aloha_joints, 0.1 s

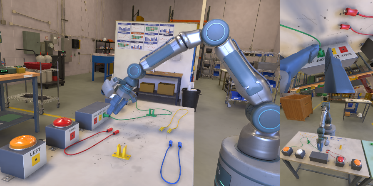R joints 12 32 94 11 25 18, 718 -125 73, 49 -2 -87, 55 78 29, 23. Torso joints 95. Base. Camera 546 781 384, 3 -98 -22, -100 -5 7
[0.207, 0.564, 1.642, 0.187, 0.431, 0.321, 0.26, 0.095, 0.000, 0.000, 0.000]

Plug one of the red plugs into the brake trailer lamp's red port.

[0.160, 0.540, 1.657, -0.044, 0.447, 0.719, 0.26, 0.095, 0.000, 0.000, 0.000]
